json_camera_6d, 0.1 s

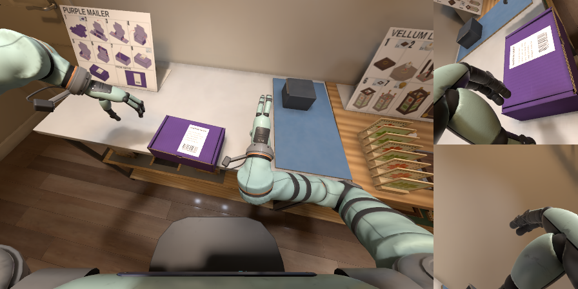R 125 -81 431, 22 -47 86, 12 -86 -50, 81, tips 13 -18 99, 18 97 100, 4 98 101. L -264 -87 435, 0 51 86, -97 21 -12, 53, tips 13 -7 105, 17 -72 105, 4 -72 106. Base. Head 0 49. Camera 1296, 0 -51 -86
{"right": {"position": [0.125, -0.081, 0.431], "rotation": [-0.968, -0.216, 0.131, 0.124, -0.858, -0.499], "gripper": 0.081, "thumb": [0.013, -0.018, 0.099], "index": [0.018, 0.097, 0.100], "middle": [0.004, 0.098, 0.101]}, "left": {"position": [-0.264, -0.087, 0.435], "rotation": [0.246, 0.836, -0.491, -0.969, 0.213, -0.123], "gripper": 0.053, "thumb": [0.013, -0.007, 0.105], "index": [0.017, -0.072, 0.105], "middle": [0.004, -0.072, 0.106]}, "base": [0.000, 0.000, 0.000], "head": [0.001, 0.849]}

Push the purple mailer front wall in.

{"right": {"position": [0.125, -0.081, 0.431], "rotation": [-0.968, -0.216, 0.130, 0.124, -0.858, -0.499], "gripper": 0.081, "thumb": [0.013, -0.018, 0.099], "index": [0.018, 0.097, 0.100], "middle": [0.004, 0.097, 0.101]}, "left": {"position": [-0.256, -0.062, 0.434], "rotation": [0.178, 0.855, -0.487, -0.984, 0.151, -0.093], "gripper": 0.065, "thumb": [0.013, 0.002, 0.105], "index": [0.017, -0.081, 0.105], "middle": [0.004, -0.081, 0.106]}, "base": [0.000, 0.000, 0.000], "head": [0.001, 0.849]}
